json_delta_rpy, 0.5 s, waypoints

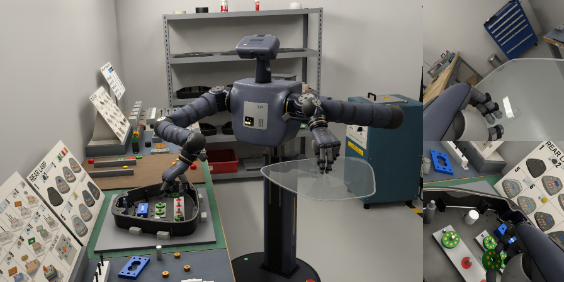R 607 -53 80, -1 0 -100, 88 -47 0, 16, tips 17 25 106, 17 67 108, 6 45 63, -10 42 56, -22 42 51. L 430 447 233, 13 14 -98, -68 -71 -19, 7, tips 15 -35 124, 23 -58 125, 5 -57 126, -10 -43 56, -22 -42 51. Base. Camera 1667 955 734, -76 -59 -29, -60 80 -4

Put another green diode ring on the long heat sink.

{"right": {"position": {"x": 2.8, "y": 11.0, "z": -14.5}, "rotation": {"roll": 0.2, "pitch": -0.2, "yaw": 0.0}, "grip": 0.00, "thumb": {"thumb_x": 0.3, "thumb_y": 6.3, "thumb_z": -2.5}, "index": {"index_x": 1.2, "index_y": -8.0, "index_z": -2.8}, "middle": {"middle_x": 0.0, "middle_y": 0.1, "middle_z": 0.0}, "ring": {"ring_x": 0.7, "ring_y": -0.6, "ring_z": 1.2}, "little": {"little_x": 0.5, "little_y": -0.2, "little_z": 0.7}}, "left": {"position": {"x": -0.3, "y": -1.7, "z": 1.9}, "rotation": {"roll": 0.2, "pitch": 0.0, "yaw": -0.3}, "grip": 0.00, "thumb": {"thumb_x": 2.0, "thumb_y": -19.0, "thumb_z": -7.0}, "index": {"index_x": -1.4, "index_y": 8.9, "index_z": -3.7}, "middle": {"middle_x": 0.2, "middle_y": 9.2, "middle_z": -4.4}, "ring": {"ring_x": -0.1, "ring_y": -0.3, "ring_z": -0.2}, "little": {"little_x": 0.7, "little_y": 0.9, "little_z": 0.7}}}
